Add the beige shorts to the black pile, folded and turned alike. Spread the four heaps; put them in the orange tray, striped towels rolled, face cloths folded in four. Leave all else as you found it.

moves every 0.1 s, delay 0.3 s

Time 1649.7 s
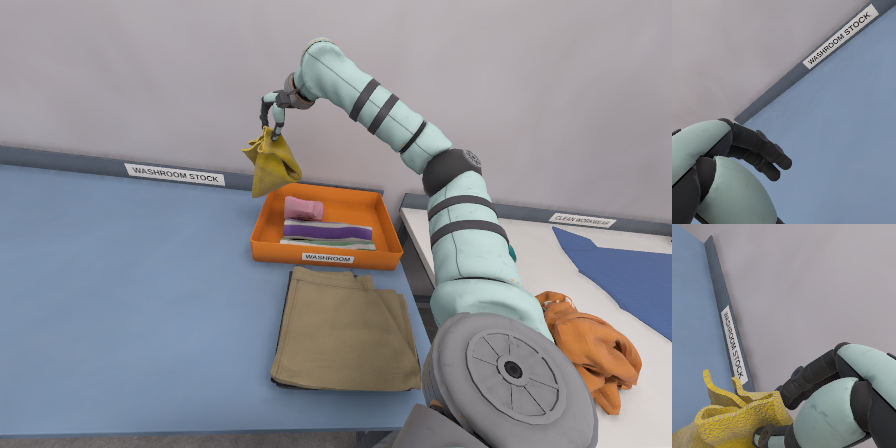C537 R466545387481597516426476563018t514527605i518546605m504567605e556536339 L396579260485597521556526421054t513494604i518427605m503427605e390533162 E454529

R480499479500490500500
R480500479500489500500t499505499
R480500480500489499500
R479500479500489499500
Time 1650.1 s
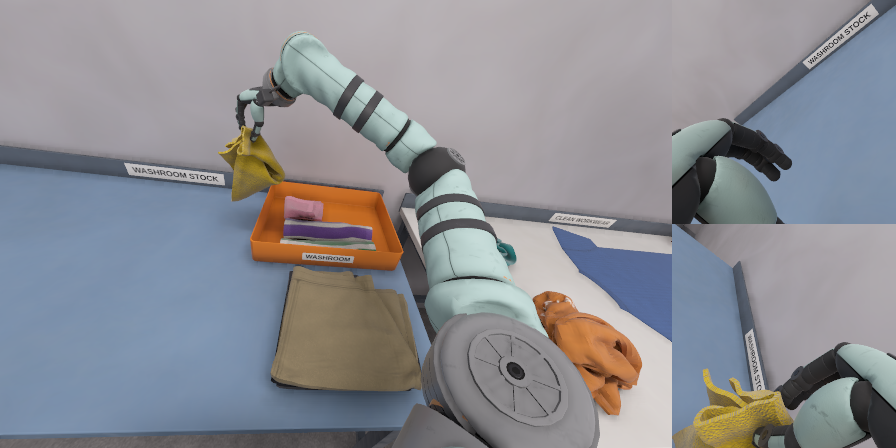C537 R456544378480597513418476552018t514527605i518546605m504567605e549537340 L396579260485597521556526421054t513494604i518427605m503427605e391533162 E454529

R479500479499489500500
R480500479500490500500
R480500479500490500500
R480499479500489500500
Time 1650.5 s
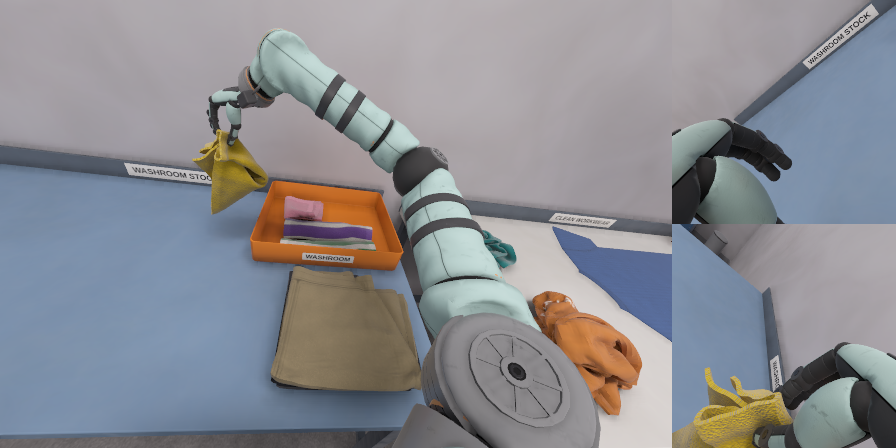C537 R446545369479597509410478537018t514527605i518546605m504567605e543538341 L396579260485597521556526421054t513494604i518427605m503427605e391533162 E454529

R480500479500489500500
R479500479499489500500
R479500479499489499500
R480500479500490499500
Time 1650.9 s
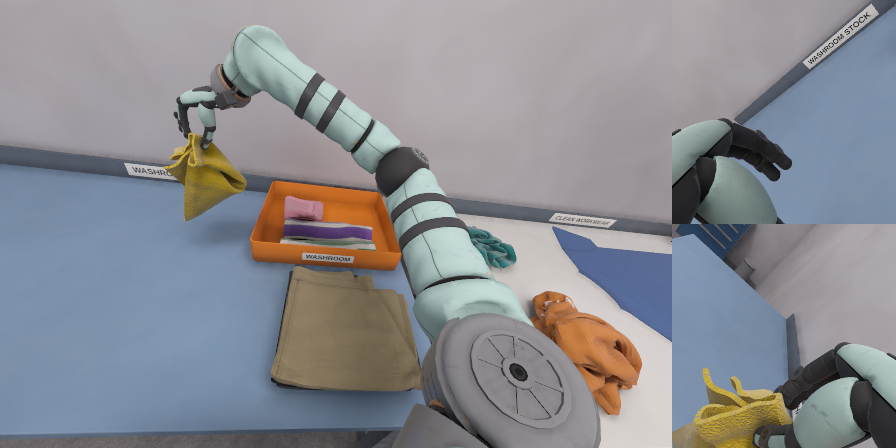C537 R437546360479598505405478522018t514527605i518546605m504567605e535539341 L396579260485597521556526421054t513494604i518427605m503427605e391533162 E454529

R482499480500491500500
R489499488500494501500
hold
hold
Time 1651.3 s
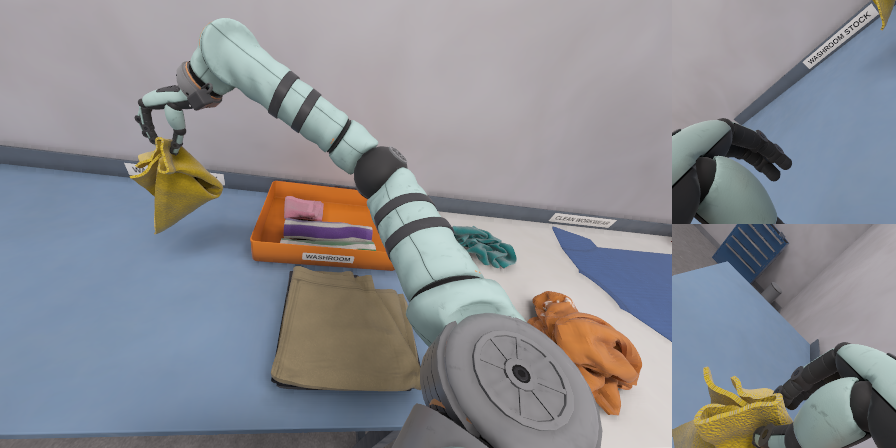C537 R428546351480598501402480507018t514527605i518546605m504567605e526540339 L396579260485597521556526421054t513494604i518427605m503427605e391533162 E454529

R502498500500500500500
hold
R501499499 E501500
E514499
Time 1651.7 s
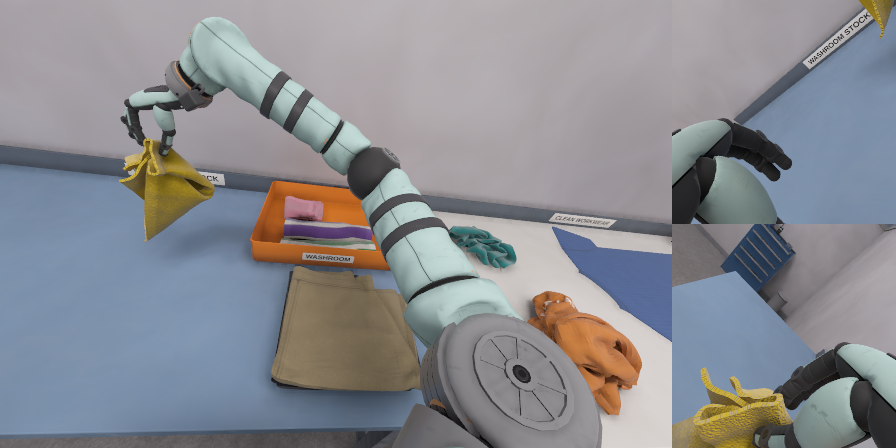C537 R425546349479598500402479504018t514527605i518546605m504567605e523540339 L396579260485597521556526421054t513494604i518427605m503427605e391533162 E454529

E541497
R502498499 E574495
E601493
E614492
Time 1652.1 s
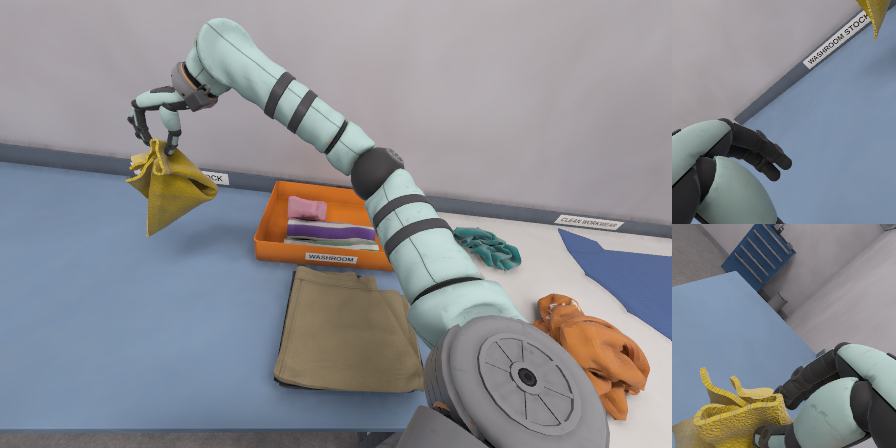C537 R429547352479598501402479507018t514527605i518546605m504567605e526540338 L397579263485597521554526420054t513494604i518427605m503427605e389533166 E456528

E609492
E586494
E552496
hold
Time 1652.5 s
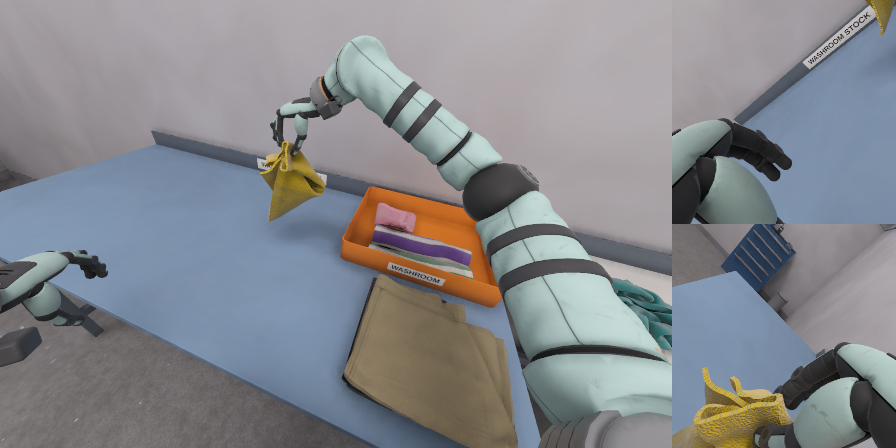C538 R487546369481598510414479546018t514527605i518546605m504567605e569540317 L421579302496597525516526405054t513494604i518427605m503427605e373533216 E481527

hold
hold
hold
hold
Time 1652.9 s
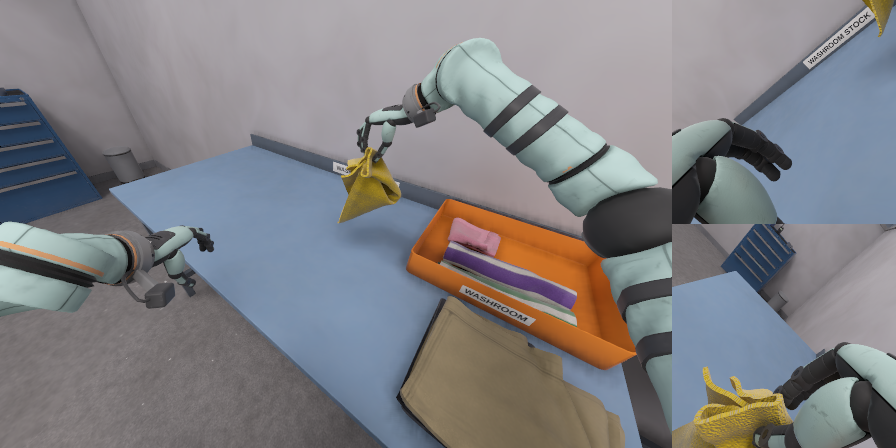C538 R520546368484598514427479565018t514527605i518546605m504567605e588540298 L440579318501597526494526404054t513494604i518427605m503427605e374533246 E494526

hold
R500498498 L501498500500500499500
R497498495 L502498507498501494500
R493499492 L504498514496502490500
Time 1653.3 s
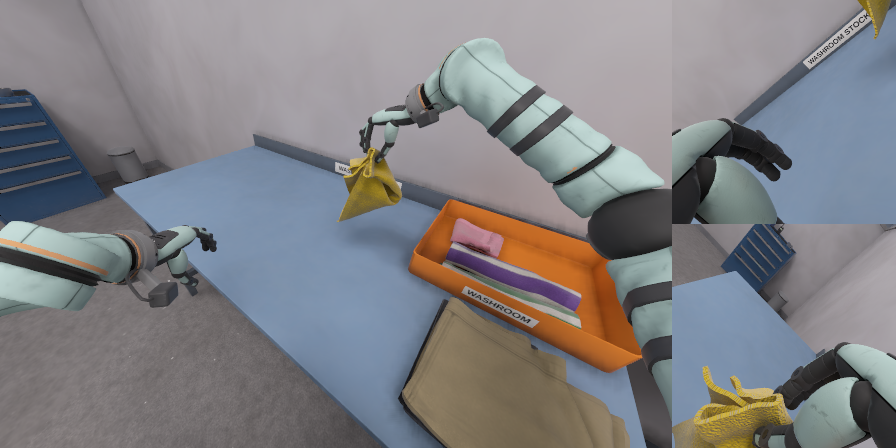C538 R520546368484598514427479565018t514527605i518546605m504567605e588540298 L441579318502597526493526404054t513494604i518427605m503427605e374533246 E494526

R491499490 L505497517496503488500
R491498490 L505497517496503487500
R492498490e499496500 L505497517496503486500
R492498490 L505498517496503486500
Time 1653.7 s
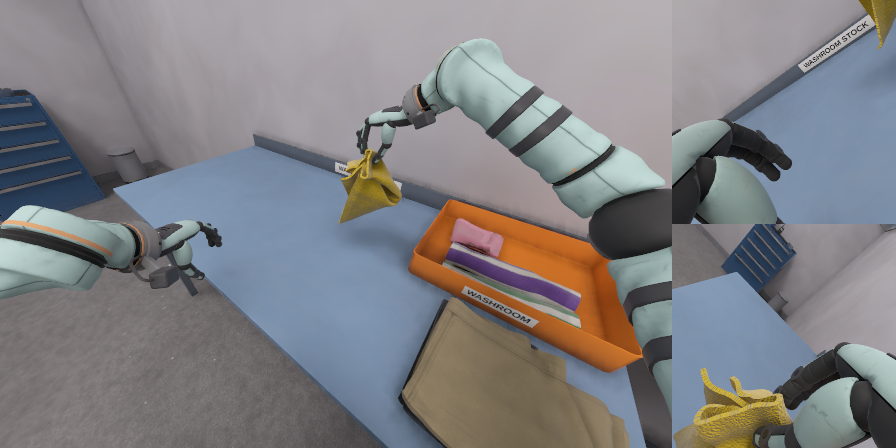C538 R518546366484598514427479565018t514527605i518546605m504567605e588540298 L442579322512597521494522403054t513494604i518427605m503427605e374534247 E494526

R492498490 L505498517496502487500
R492498490500499500500 L505498517496502487500
R492499490 L505498517496503487500
R491499490 L506498517496503487500
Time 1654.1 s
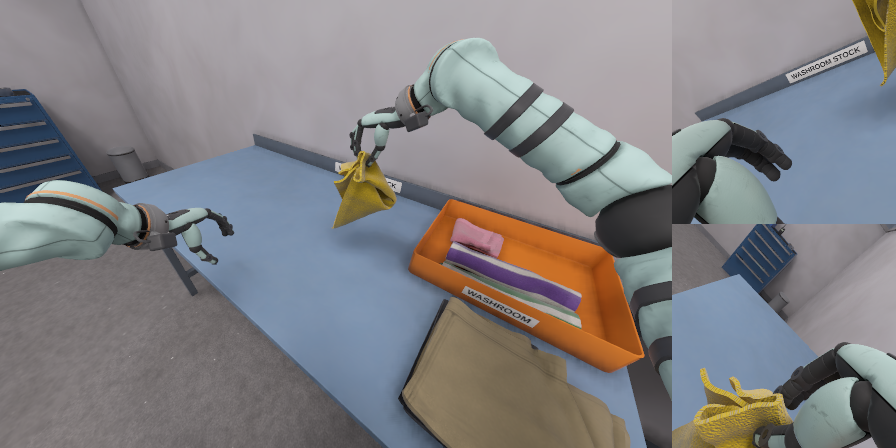C538 R514546362484598514427479565018t514527605i518546605m504567605e589538297 L445578330533593514493517402054t513494604i518427605m503427605e375536249 E494526

R491498490 L510500517496502487500
R492498490 L515502516496502487500
R492499489 L518503515496502487500
R492498490 L518503515496502487500
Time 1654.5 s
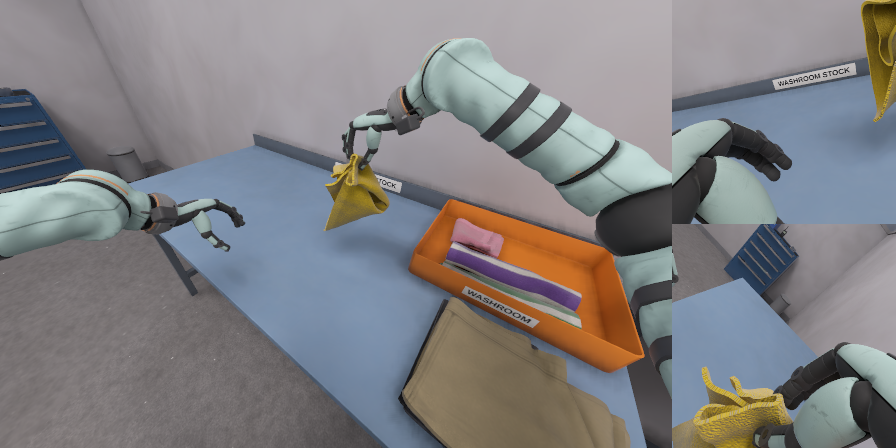C538 R510546358484598514427479565018t514527605i518546605m504567605e589538297 L448578338551586505492511401054t513494604i518427605m503427605e376539254 E494526

R492498490 L518503514497503487500
R492498490 L518504515497502487500
R492498489 L518504515496502487500
R492498490 L518504515496502486500
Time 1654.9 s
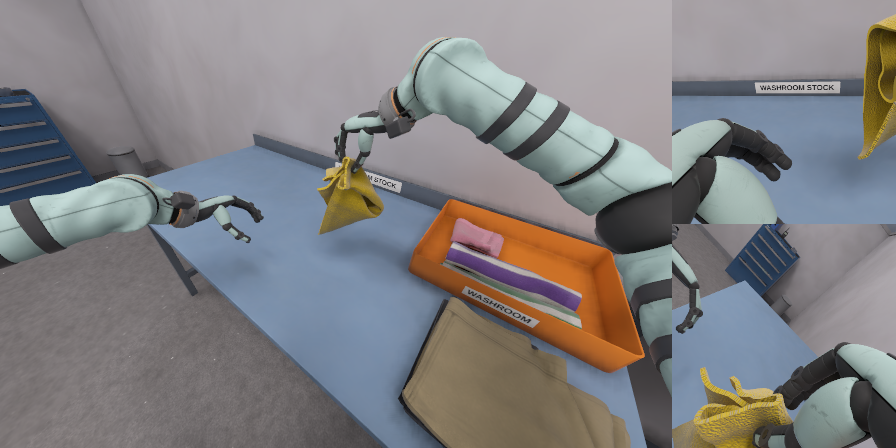C538 R506546354484598514427479565018t514527605i518546605m504567605e588537297 L456579345567574497490506401054t513494604i518427605m503427605e380545262 E494526

R492499490 L518504514496502487500
R493499491 L517504513496502488500
R496498493 L511502508498501492500
hold
